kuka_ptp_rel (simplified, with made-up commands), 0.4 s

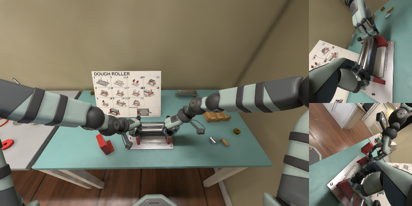R joints 136 25 23 115 -4 -27 -88, 423 -85 975, 0 -1 -100, -3 100 -1, 17, tips 12 24 104, 20 54 105, 5 53 105, -8 34 51. L joints 143 20 29 133 14 15 -33, 425 85 974, 0 1 -100, -80 59 1, 15, tips 12 -26 104, 20 -56 105, 5 -52 105, -8 -34 51. Torso joints 746. Base. Camera 137 0 1481, 70 -1 -72, -2 -100 0

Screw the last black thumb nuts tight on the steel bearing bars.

R: PTP_REL {A1 6.06, A2 -3.80, A3 3.09, A4 15.36, A5 12.91, A6 34.87, A7 44.11}
R: GRIP(1.4)
R: SET_thumb({thumb_x 0.4, thumb_y 6.7, thumb_z -4.3})
R: SET_index({index_x -0.4, index_y -4.3, index_z -1.2})
R: SET_middle({middle_x 0.2, middle_y -3.8, middle_z -1.0})
R: SET_ring({ring_x 0.0, ring_y 1.0, ring_z -2.2})
L: PTP_REL {A1 -5.11, A2 2.70, A3 -5.17, A4 -14.99, A5 -15.65, A6 -34.40, A7 -43.66}
L: GRIP(0.7)
L: SET_thumb({thumb_x 0.6, thumb_y 1.6, thumb_z 0.3})
L: SET_index({index_x -0.1, index_y -1.2, index_z -0.1})
L: SET_middle({middle_x -0.4, middle_y -1.3, middle_z 1.0})
L: SET_ring({ring_x 0.0, ring_y -1.0, ring_z -2.2})
